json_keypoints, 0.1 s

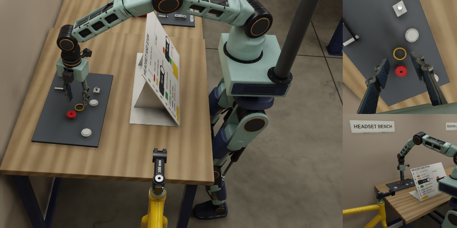R 646 104 75, 0 0 -100, -95 31 0, 52. Base. Camera 427 1128 1167, -9 -65 -75, -100 5 8
{"arm": {"points": [646.8, 103.6, 195.2, 680.7, 92.8, 75.0, 612.1, 115.4, 75.3]}, "base": [0.0, 0.0, 0.000]}

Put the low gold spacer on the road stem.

{"arm": {"points": [646.1, 102.4, 175.1, 680.0, 91.6, 55.0, 611.4, 114.2, 55.3]}}
